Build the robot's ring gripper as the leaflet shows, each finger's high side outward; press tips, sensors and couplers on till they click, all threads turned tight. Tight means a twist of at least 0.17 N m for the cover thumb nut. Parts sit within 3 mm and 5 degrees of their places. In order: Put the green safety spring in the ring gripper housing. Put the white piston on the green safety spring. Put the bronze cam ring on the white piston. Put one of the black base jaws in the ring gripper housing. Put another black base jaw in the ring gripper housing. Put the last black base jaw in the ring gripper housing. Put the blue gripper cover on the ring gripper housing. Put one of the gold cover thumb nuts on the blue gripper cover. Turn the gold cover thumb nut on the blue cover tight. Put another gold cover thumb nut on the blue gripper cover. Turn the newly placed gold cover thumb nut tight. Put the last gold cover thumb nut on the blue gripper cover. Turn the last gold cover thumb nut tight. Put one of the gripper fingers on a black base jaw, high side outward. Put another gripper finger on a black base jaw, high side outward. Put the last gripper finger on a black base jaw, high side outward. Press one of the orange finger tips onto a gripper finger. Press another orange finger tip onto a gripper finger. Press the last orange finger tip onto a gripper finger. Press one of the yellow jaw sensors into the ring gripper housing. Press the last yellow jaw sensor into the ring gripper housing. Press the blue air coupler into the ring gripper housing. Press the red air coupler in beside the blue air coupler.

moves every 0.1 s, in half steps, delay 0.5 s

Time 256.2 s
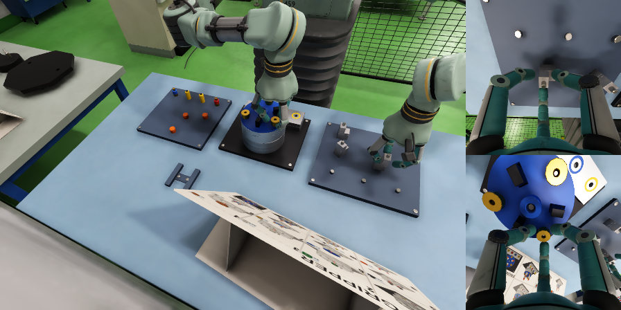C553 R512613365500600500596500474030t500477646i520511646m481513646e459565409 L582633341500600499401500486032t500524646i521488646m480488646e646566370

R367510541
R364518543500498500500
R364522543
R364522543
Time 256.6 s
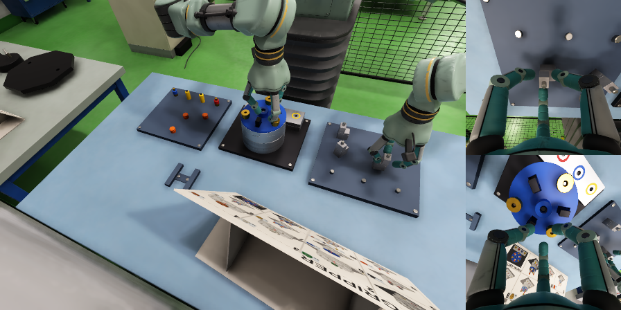C553 R503606367500600500596500474033t500476647i521512647m479512647e451560413 L583633341500600499401500486032t500524646i521488646m480488646e646566370

R364524543
R364522543
R364522543
R364522543
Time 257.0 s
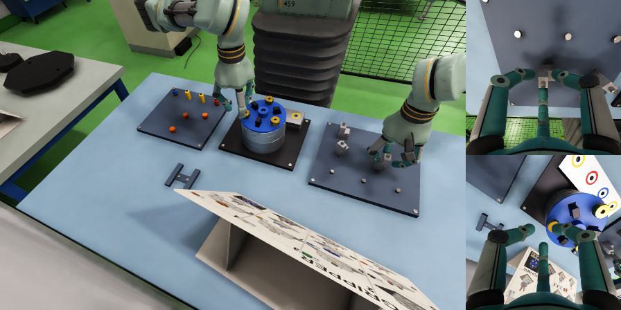C553 R483609373500600500597500474033t500476647i521512647m479513647e436561425 L582633341500600499401500486032t500524646i521488646m480488646e647566370

R362524543
R364526543
R369530541
R389534536
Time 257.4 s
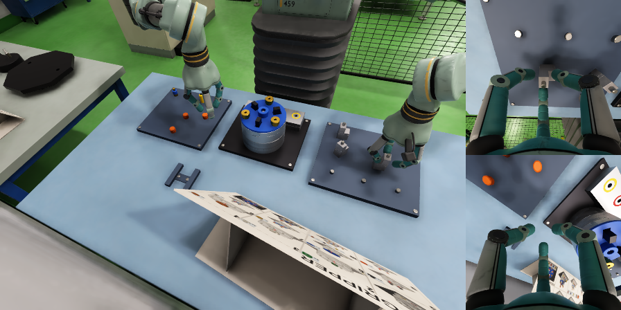C553 R459613380500600500597500475033t500476647i521512647m479513647e424563438 L582633341500600499401500486032t500524646i521488646m480488646e647566370

R421540527
R453536518 L500498502
R478524509
R492512504
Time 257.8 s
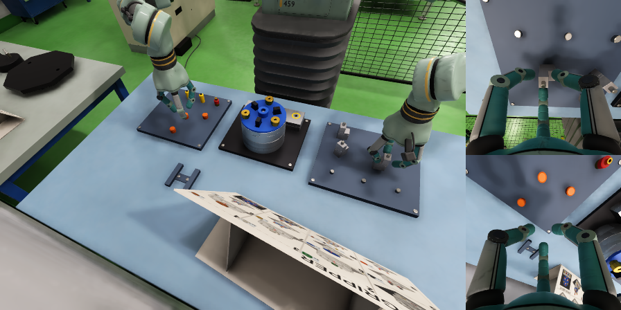C553 R438618385500600500597500475033t500476647i521512647m479513647e417564451 L582633341500600499401500486032t500524646i521488646m480488646e647566370

hold
hold
hold
hold
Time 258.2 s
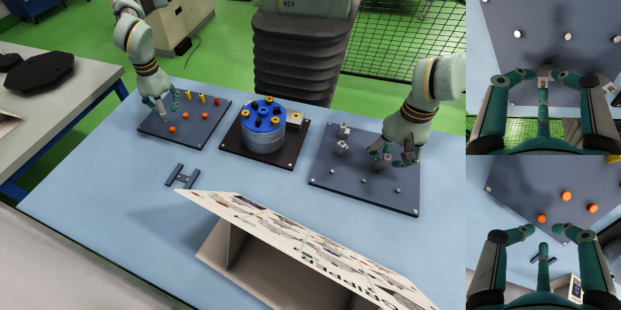C553 R430623388500600500597500475033t500476647i521512647m479513647e414566457 L582633341500600499401500486032t500524646i521488646m480488646e647566370

hold
hold
R504496502
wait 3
R500498502
hold
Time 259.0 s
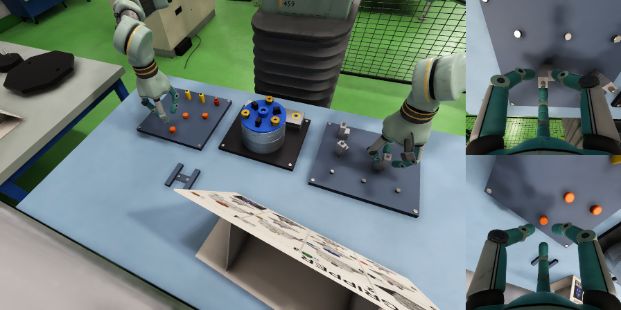C553 R430623388500600500597500475033t500476647i521512647m479513647e414567457 L582633341500600499401500486032t500524646i521488646m480488646e647566370

hold
Lt500493500i494504500m506504500
Lt500499500i498501500m502501500
Lt500495498i493504497m507504497
Lt500496500i496502500m504502500
Lt500497501i498501501m502501501
Lt500501502i499501502m501501502
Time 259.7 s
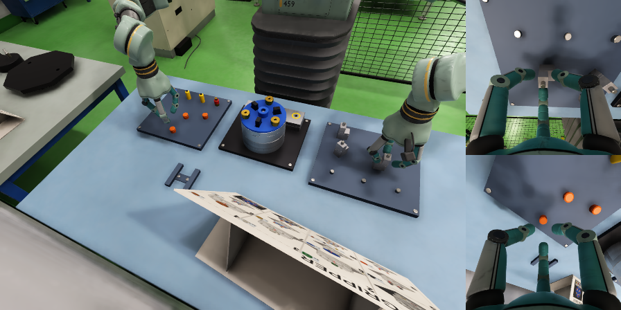C553 R430623388500600500597500475033t500476647i521512647m479513647e414567457 L582633341500600499401500486029t500522646i520489646m481489646e647566370

Lt500500499i499501499m501501499
Lt500496498i495503497m505503497
Lt500494497i493504496m507504496
Lt500493497i493504496m507504496
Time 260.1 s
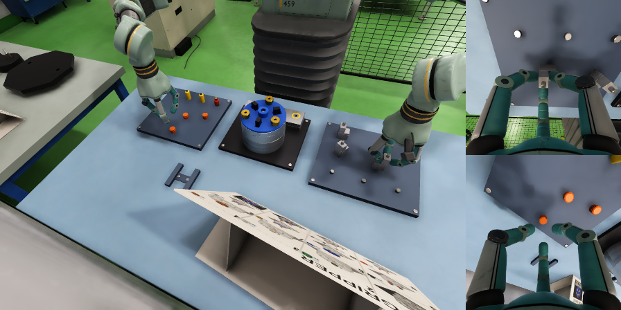C553 R430623388500600500597500475033t500476647i521512647m479513647e414567457 L582633341500600499401500486019t500518647i515491647m486492647e647566370

Lt500493497i492505496m507504496
hold
L500488502
L498472504i492506496m507504497
L486450511500498500500t500493497m507504496
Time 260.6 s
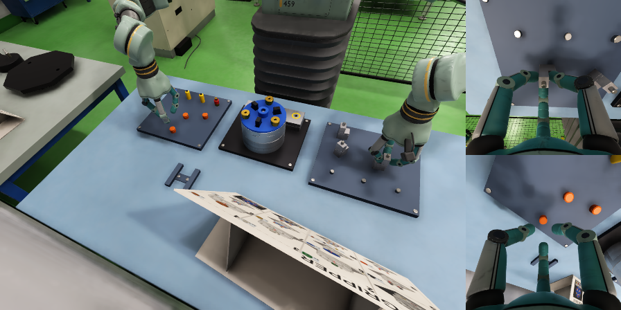C553 R430623388500600500597500475033t500476647i521512647m479513647e414567457 L582633341500600499401500486015t500517646i513492645m488493645e647566370

L465428521500494500500i491506495
L435418536500488500500m508504496
L408420550500480500500t500492497
L388430562500476500500i491507495
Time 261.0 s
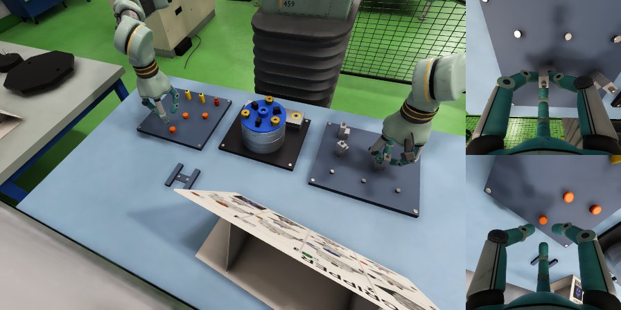C553 R430623388500600500597500475033t500476647i521512647m479513647e414567457 L582632341500600499401500486014t500517646i513492645m488493645e647566370

L379440569500474500500t500492496
L375444571500474500500i490507494
L373446573500474500500t500491496m509505495
L373446573500474502500i490508494
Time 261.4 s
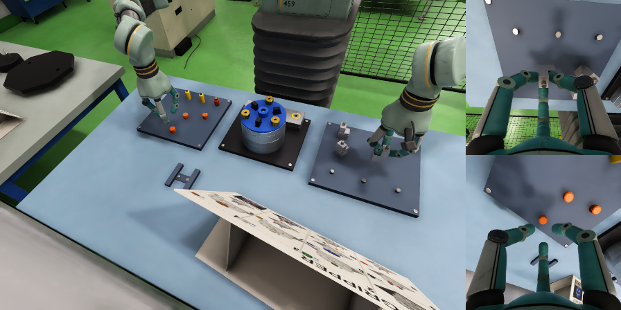C553 R430623388500600500597500475033t500476647i521512647m479513647e414567457 L576622344500600499402500482014t500516645i513492645m489493645e642561367

L373444573500472502500t500491496
L373446573500472502500i489508494
L373446573502472500500i489508493
L375450573500474500500
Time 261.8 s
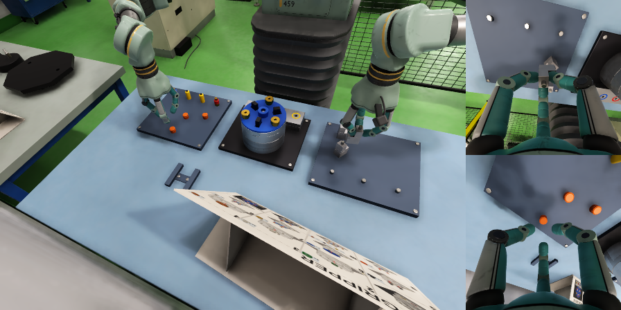C553 R430623388500600500597500475033t500476647i521512647m479513647e414567457 L555612355501600499405500467014t500516645i513492645m489493645e625558360

L379456571500474500500
L400476560500478500500
L432502541e416514509
L463516523500492502500
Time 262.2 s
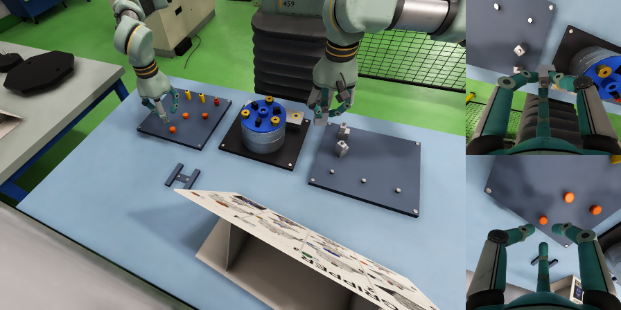C553 R430623388500600500597500475033t500476647i521512647m479513647e414567457 L538605365500600499410500455014t500516646i513492645m489493645e604555356

hold
hold
hold
hold
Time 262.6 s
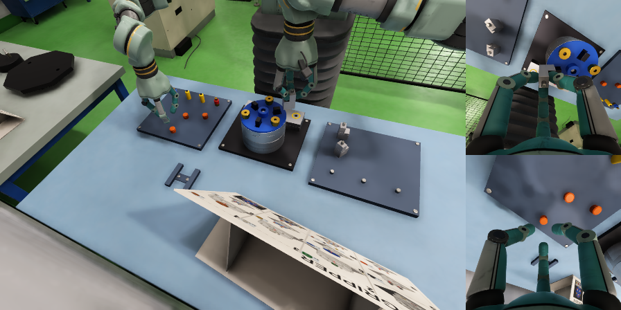C553 R430624388500600500597500475033t500476647i521512647m479513647e414567457 L518600375501600499418500443014t500516646i513492645m489493645e585552357

hold
L502498502t500490495i490509494
hold
L506500500
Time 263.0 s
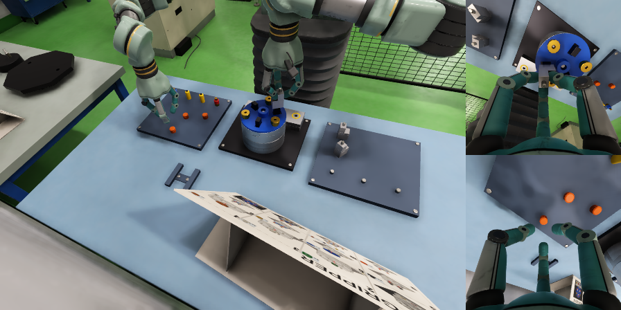C553 R430623388500600500597500475033t500476647i521512647m479513647e414567457 L516602376500600499418500442014t500516646i513492645m489493645e582555357

hold
hold
hold
L504498502
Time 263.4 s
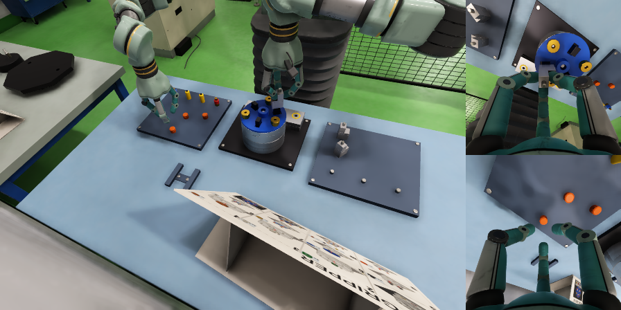C553 R430623388500600500597500475033t500476647i521512647m479513647e414567457 L516602377500600499418500442014t500516645i513492645m489493645e582555357

hold
hold
L504498502
L504500502496498502500
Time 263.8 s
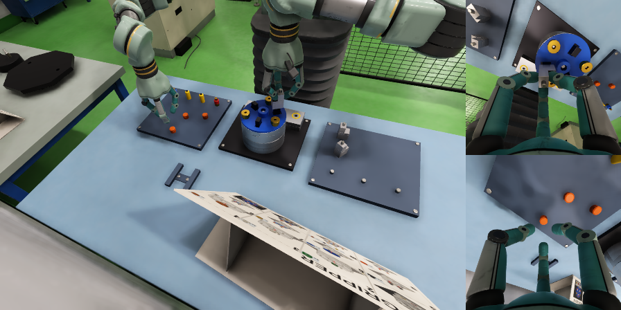C553 R430623388500600500597500475033t500476647i521512647m479513647e414567457 L516602376500600499418500442014t500516645i513492645m489493645e583555357

L504502504
L504504504494498502500
L504506504
L502508502
L502512502498500500500
L502518502
L502524502
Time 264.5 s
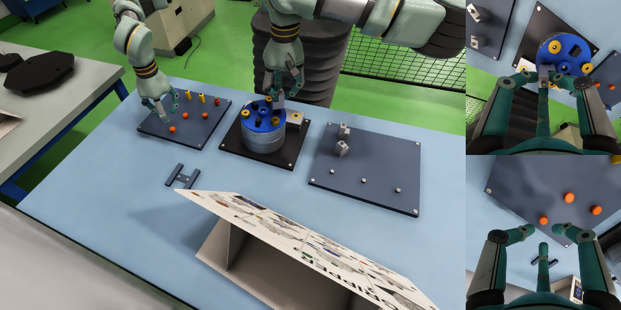C553 R430623388500600500597500475033t500476647i521512647m479513647e414567457 L517603377499600497419498441014t500516645i513492645m489493645e583556357

L504526502
L504520502
hold
hold
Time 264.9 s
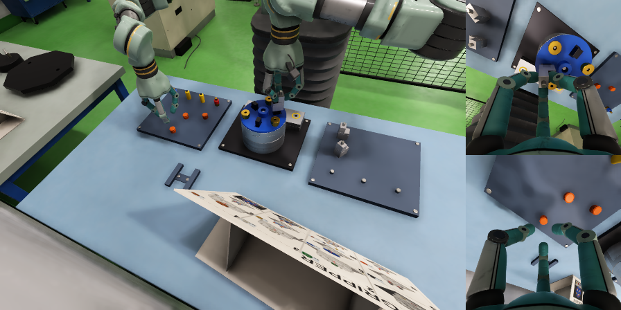C553 R430623388500600500597500475033t500476647i521512647m479513647e414567457 L517606377499600496419497441013t500516645i513492645m489493645e583557357

hold
hold
Lt500493496i492508495m506503497
Lt500497499i497503499m502501499
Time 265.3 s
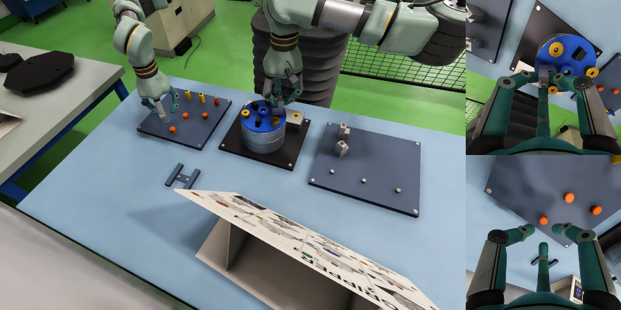C553 R430623388500600500597500475033t500476647i521512647m479513647e414567457 L517609377499600496419497442013t500516645i513492645m489493645e583559357

Lt500501500i501500500m499500500
Lt500502500i502499500m498499500
Lt500503500i503498500m497498500
Lt500504500i503498500m496498500
Li503498500m497498500
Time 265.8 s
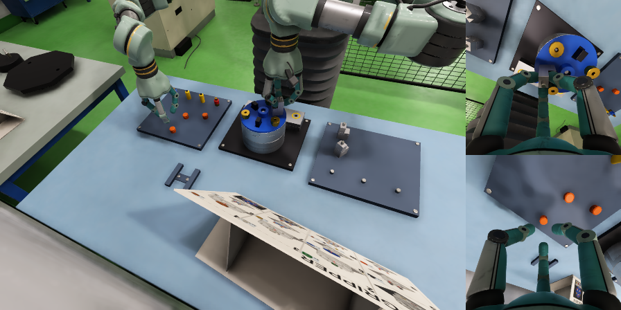C553 R430623388500600500597500475033t500476647i521512647m479513647e414567457 L517609377499600496419497441014t500516645i513492645m489493645e583559357

Li503498500m496498501
L502496502t500502500m496498501
L502480502t500502501i502499501
L506462502i502499501m497498501
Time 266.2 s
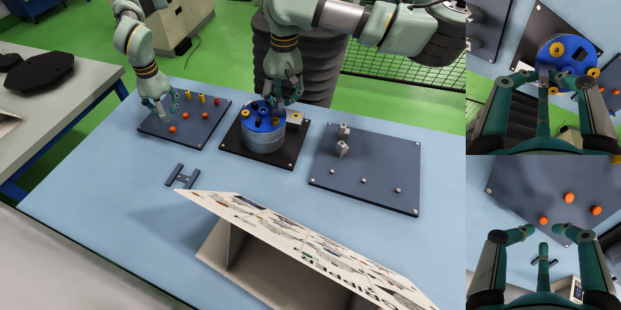C553 R430623388500600500597500475033t500476647i521512647m479513647e414567457 L517609377499600496419497441023t500521646i517490646m485491645e583559357

L524450499500506500500
L550454494500512500500
L584478491502522500500
L612506488502528500500
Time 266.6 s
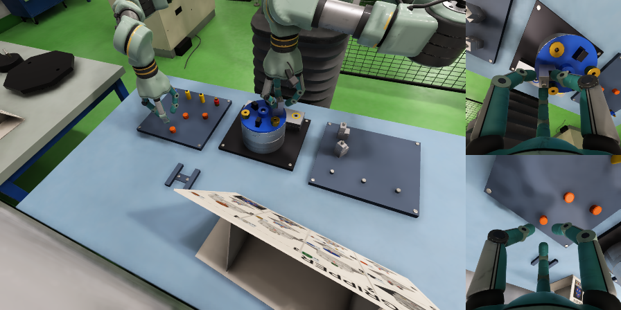C553 R430623388500600500597500475033t500476647i521512647m479513647e414567457 L517608377499600496419497441029t500523646i519489646m481489646e583559357

L630530485504534498500
L636542485504536498500e640532503
Re504508492 L638548485504536498500
L634552487504536498500
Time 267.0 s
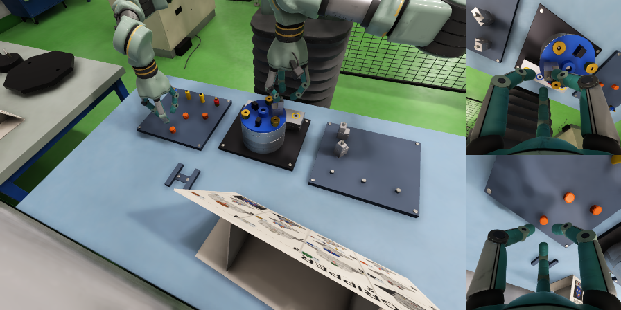C553 R430623388500600500597500475033t500476647i521512647m479513647e414567457 L524602376499600496415497447031t500524647i520488646m480488646e588554356

L628562487502534498500
L614568490502530498500
L584568493502522498500
L552564496
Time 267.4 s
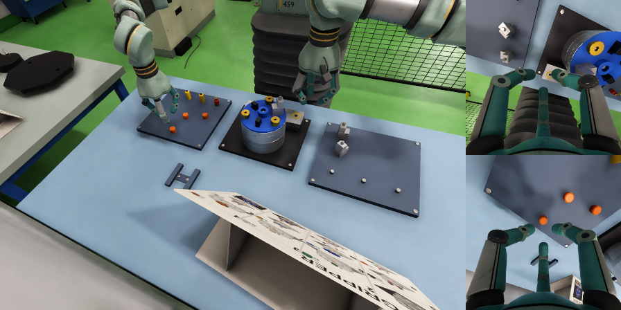C553 R430623388500600500597500475033t500476647i521512647m479513647e414566457 L542608374499600498408499462032t500524647i520488646m480488646e609558356

L524544499
L508524500500502500500
L502508502
hold
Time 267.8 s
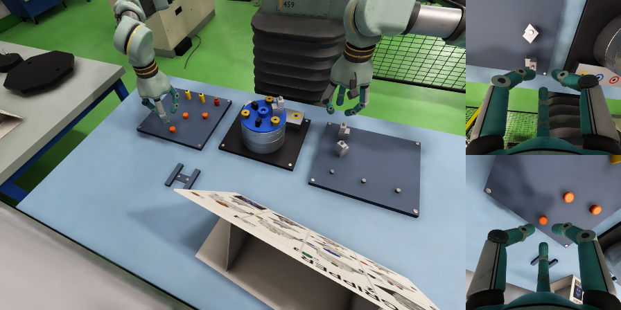C553 R430623388500600500597500475033t500476647i521512647m479513647e414568457 L561619371500600500402500479032t500524647i520488646m480488646e629564361

hold
hold
hold
hold
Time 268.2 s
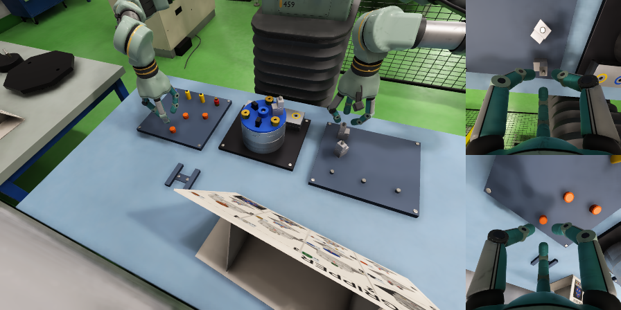C553 R430623388500600500597500475033t500476647i521512647m479513647e414568457 L563624371500600500402500480032t500524647i520488646m480488646e632567362

L498498502
hold
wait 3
L502508502500502500500
L504522502
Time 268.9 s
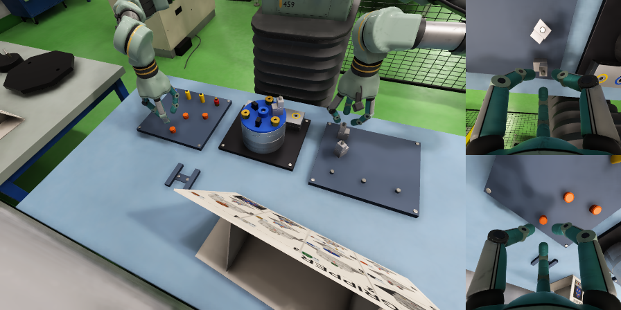C553 R430623388500600500597500475033t500476647i521512647m479513647e414568457 L562624371500600500402500480032t500524647i520488646m480488646e632567362

L504534502
L502540502
L502538502
L502532502
L500522502
hold
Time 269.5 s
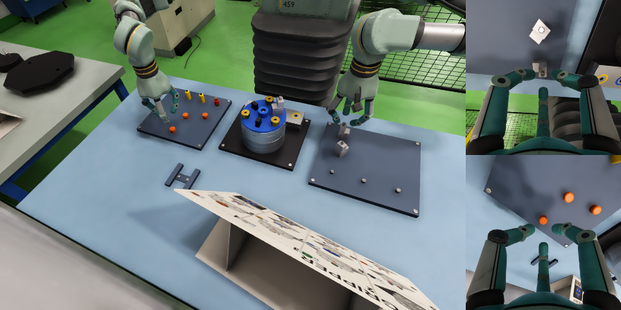C553 R430623388500600500597500475033t500476647i521512647m479513647e414568457 L563626371500600500402500481032t500524647i520488646m480488646e632568363

hold
hold
hold
Lt500495500i497502500m503502500
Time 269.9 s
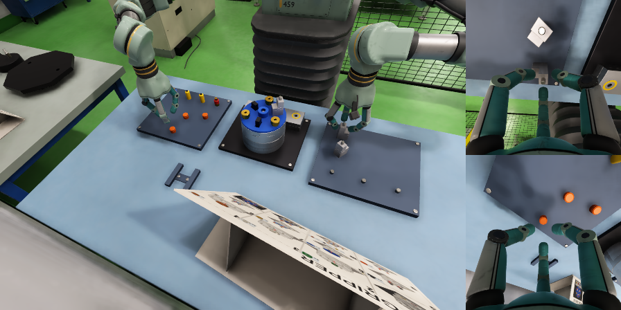C553 R430623388500600500597500475033t500476647i521512647m479513647e414568457 L563632371500600500402500481032t500524647i520488646m480488646e632571363

Li496502500m508505500
Lt500495500i496503500m504502500
Lt500495500i496503500m504502500
Lt500495500i496503500m503502500
Lt500499500i499501500m501501500
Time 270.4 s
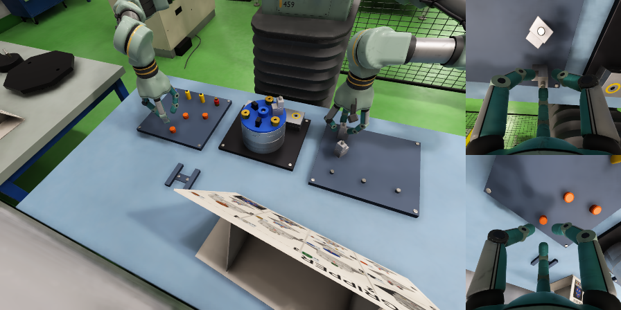C553 R430623388500600500597500475033t500476647i521512647m479513647e414568457 L563633371500600500402500481030t500523647i520488647m480488646e632572363

Lt500495497i494504496m506503497
L502498502t500491495i488507493m511506494
Lt500488494i485508492m513508492
Lt500490495m512507493
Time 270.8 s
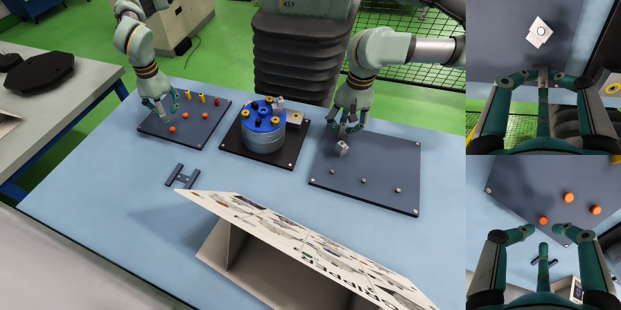C553 R430623388500600500597500475033t500476647i521512647m479513647e414568457 L563633371500600500402500481018t500516647i516491647m486492647e632572363

L502494502t500493497i492506496m507504497
L502480502i493507496
L500460502
L500426502
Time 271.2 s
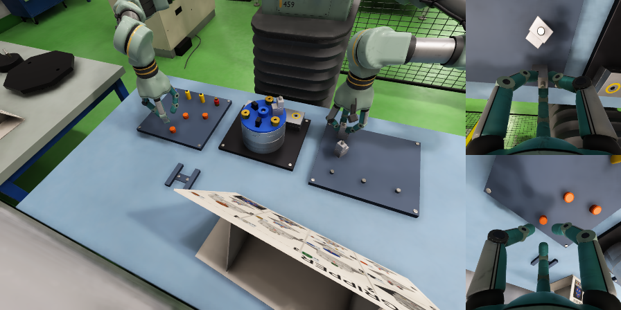C553 R430623388500600500597500475033t500476647i521512647m479513647e414568457 L563633371500600500402500481014t500515646i513491646m488493645e632572363

L496398502500502500500
L484374505500506500500
L466366509500510500500
L435376517500518500500
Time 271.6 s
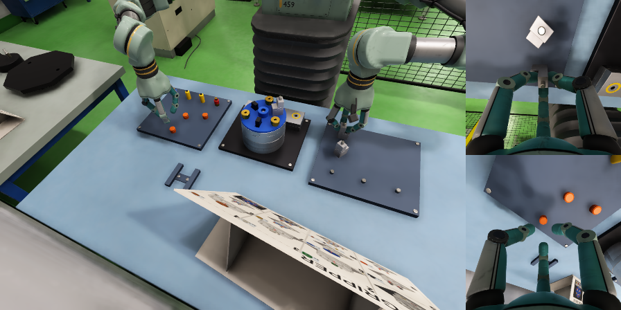C553 R430623388500600500597500475033t500476647i521512647m479513647e414568457 L563632371500600500402500481014t500515646i513491646m488493645e632571363

L405392524500526500500i493508495m506503496
L381416529500534500500
L367432531500538500500
L359444533500540500500
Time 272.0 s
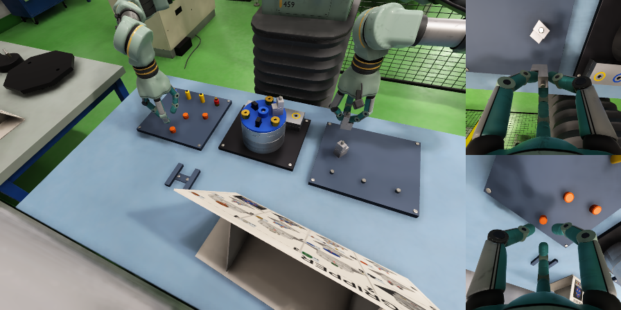C553 R430623388500600500597500475033t500476647i521512647m479513647e414568457 L561617371500600500402500482014t500515646i513491646m488493646e630561361

L357448533500540500500
L357450535500540500500
L357452533500540500500
L355462534500540502500
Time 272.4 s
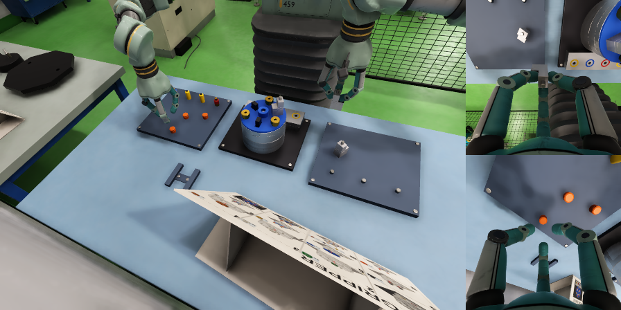C553 R430623388500600500597500475033t500476647i521512647m479513647e414568457 L544600375500600500400500499014t500515646i514492646m489493645e612551357

L359478533500540502500
L381518529500534502500t500492496i492509495m505504497
L413556521500526502500t500491495i491510494m507505496
L448574514t500489495i489510493m508506496e446558506
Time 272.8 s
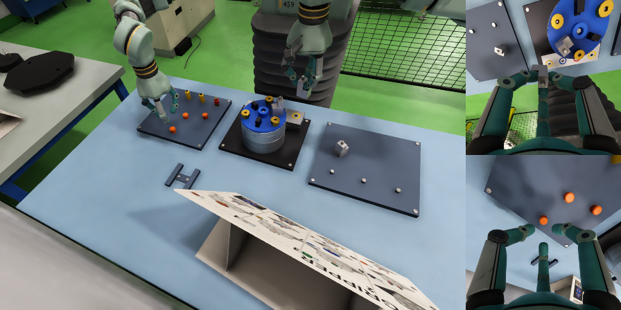C553 R430623388500600500597500475033t500476647i521512647m479513647e414568457 L522592379501600500402501520014t500515646i514492646m489493645e588543358

L476570507t500489494i488511492m509506495
L494544502
L500522502
hold
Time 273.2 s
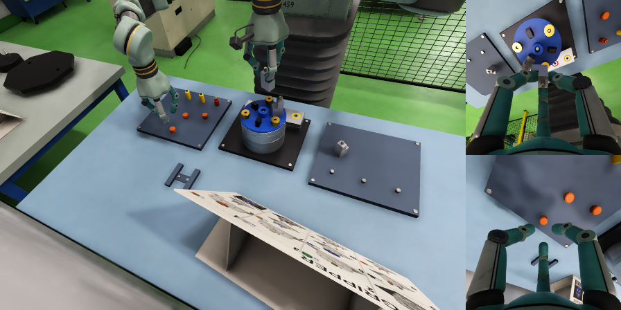C553 R430623388500600500597500475033t500476647i521512647m479513647e414568457 L504591383501600500407501537014t500515646i514492646m489493645e569540363

hold
hold
hold
L504498500
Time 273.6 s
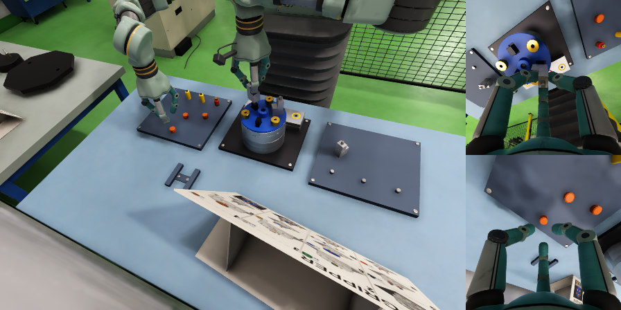C553 R430623388500600500597500475033t500476647i521512647m479513647e414568457 L499602384500600501409500541013t500515646i514493646m489494645e565547362

hold
L506498500
L506498500m508505496
hold
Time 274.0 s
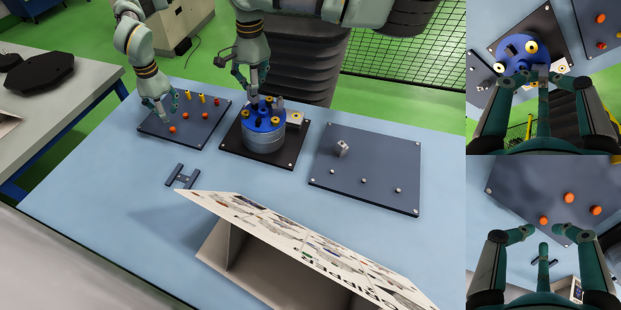C553 R430623388500600500597500475033t500476647i521512647m479513647e414568457 L498602385500600500409500541013t500515646i514493646m489494645e565548363

L506498502
hold
hold
hold
